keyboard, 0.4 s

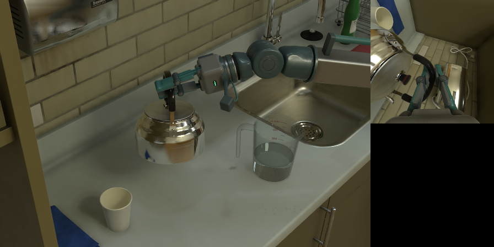R -43 629 973, -96 24 -16, -19 -94 -30, 11. Base. Camera 954, 0 60 80, 100 -1 0

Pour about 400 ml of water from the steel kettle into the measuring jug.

> a76 f34 w13 i3 q3 j1 x11
